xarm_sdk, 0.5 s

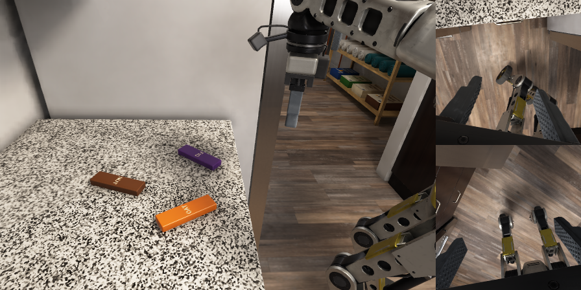R 401 37 241, 0 0 -100, 0 -100 0, 110. L 301 398 187, 0 -1 -100, 44 -90 1, 66. Camera 78 877 416, 56 -64 -52, -74 -67 3
right.set_servo_cartesian([401.5, 36.6, 240.8, -179.9, 0.0, 0.0])
right.set_gripper_position(850)
left.set_servo_cartesian([301.5, 397.7, 186.9, 179.7, 0.3, 26.1])
left.set_gripper_position(506)

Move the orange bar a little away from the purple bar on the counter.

right.set_servo_cartesian([401.6, 36.9, 240.8, -179.9, 0.0, 0.0])
left.set_servo_cartesian([339.1, 491.0, 117.2, 180.0, -0.2, 47.7])
